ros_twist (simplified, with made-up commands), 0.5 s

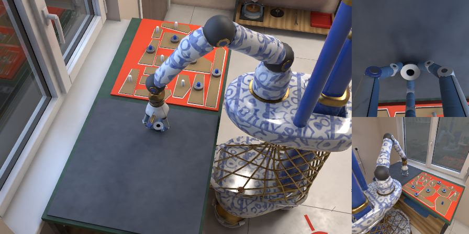R 482 176 27, 0 0 -100, 82 -57 0, 37, tips 0 -27 146, 24 12 146, -23 14 146. Base. Camera 233 1060 1233, 12 -61 -78, -98 -20 0

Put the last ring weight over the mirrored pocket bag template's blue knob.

twist: {linear: {x: -0.015, y: -0.074, z: 0.091}, angular: {x: 0.00, y: 0.01, z: -0.02}}
gripper: {position: 0.022}
thumb: {thumb_x: 0.000, thumb_y: 0.000, thumb_z: 0.000}
index: {index_x: -0.001, index_y: 0.002, index_z: 0.000}
middle: {middle_x: -0.002, middle_y: 0.000, middle_z: 0.000}
cmd_vel: {linear: {x: 0.000, y: 0.000}, angular: {z: 0.000}}
